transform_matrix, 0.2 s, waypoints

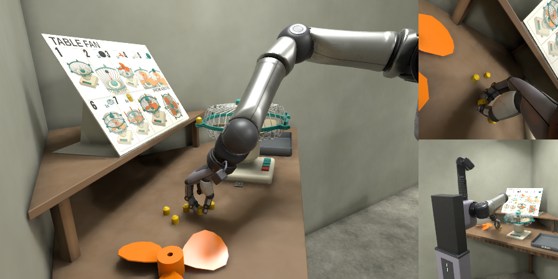R 538 42 784, -1 0 -100, 97 -25 -1, 7, tips 12 29 104, 20 49 104, 5 49 105, -9 36 47. Base. Camera 349 541 1096, 30 -92 -27, -95 -30 -4
matrix: 0.250 0.968 -0.010 0.538 0.968 -0.250 0.002 0.042 -0.001 -0.010 -1.000 0.784; gripper: 0.007; thumb: 0.012 0.029 0.104; index: 0.020 0.049 0.104; middle: 0.005 0.049 0.105; ring: -0.009 0.036 0.047
base: 0.000 0.000 0.000

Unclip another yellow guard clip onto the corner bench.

matrix: 0.253 0.968 -0.008 0.538 0.968 -0.253 0.003 0.042 0.000 -0.009 -1.000 0.774; gripper: 0.000; thumb: 0.011 0.039 0.101; index: 0.019 0.045 0.103; middle: 0.005 0.042 0.102; ring: -0.008 0.035 0.047
